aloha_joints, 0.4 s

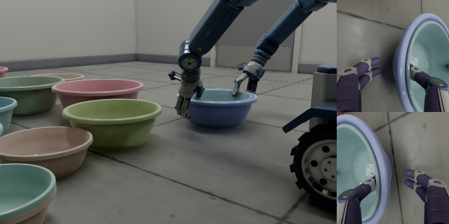R joints 91 18 42 40 -49 53, 687 -303 87, 25 43 -87, -9 -88 -47, 50, tips 0 -35 146, 12 33 146, -12 33 146. L joints 89 -12 41 55 -30 57, 718 -16 85, 34 -50 -80, -10 -86 50, 49, tips 0 33 145, 12 -33 146, -12 -33 147. Torso joints 48. Camera 70 878 330, 63 -75 -23, -77 -64 0
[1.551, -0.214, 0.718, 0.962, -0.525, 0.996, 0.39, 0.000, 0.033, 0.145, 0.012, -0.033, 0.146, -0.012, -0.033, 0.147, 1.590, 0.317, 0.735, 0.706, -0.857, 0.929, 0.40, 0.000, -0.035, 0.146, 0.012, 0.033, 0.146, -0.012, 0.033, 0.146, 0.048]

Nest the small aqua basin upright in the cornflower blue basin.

[1.544, -0.223, 0.705, 0.950, -0.519, 1.020, 0.23, 0.000, 0.018, 0.141, 0.012, -0.033, 0.146, -0.012, -0.033, 0.146, 1.591, 0.307, 0.743, 0.710, -0.845, 0.933, 0.27, 0.000, -0.018, 0.142, 0.012, 0.033, 0.146, -0.012, 0.033, 0.146, 0.048]
